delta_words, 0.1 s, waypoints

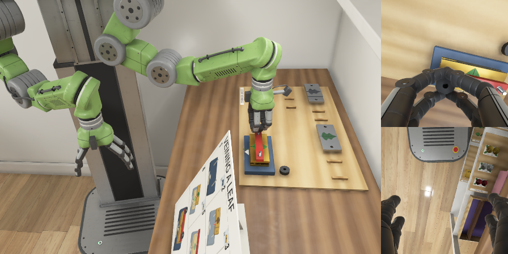R -293 664 710, 0 100 0, 99 0 12, 126, tips 18 -74 147, 18 74 147, -18 74 147, -18 -74 147. L 173 668 856, 0 100 0, 9 0 -100, 0, tips 20 3 144, 18 -3 144, -18 -4 145, -18 8 145. Base. Camera 755, -4 61 79, 100 7 0

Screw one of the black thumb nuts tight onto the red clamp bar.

R left 1 tipaway 0 L down 6 tipaway 0t498491495i500512494m500517491r500484493 B500500500
